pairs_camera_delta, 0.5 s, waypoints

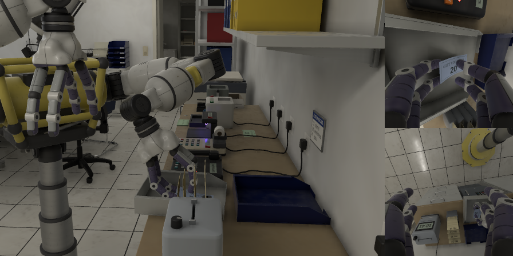R -361 -31 1060, -1 96 27, 19 -26 95, 202, tips 29 -117 235, 29 116 235, -29 116 235, -29 -116 235. L -34 218 1347, 48 85 19, 87 -44 -22, 39, tips 30 33 234, 29 -32 235, -29 -32 234, -29 32 235. Camera 1442, 1 -96 -27

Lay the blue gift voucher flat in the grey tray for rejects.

R: position x=+0 y=+0 z=+0 thumb thumb_x=+0 thumb_y=+0 thumb_z=+0 index index_x=+0 index_y=+0 index_z=+0 middle middle_x=+0 middle_y=+0 middle_z=+0 ring ring_x=+0 ring_y=+0 ring_z=+0 | L: position x=-21 y=-23 z=-4 rotation rx=+0.7 ry=-2.1 rz=+7.2 grip=+1 thumb thumb_x=+0 thumb_y=+0 thumb_z=+0 index index_x=+0 index_y=-1 index_z=+0 middle middle_x=+0 middle_y=+0 middle_z=+0 ring ring_x=+0 ring_y=+1 ring_z=+0
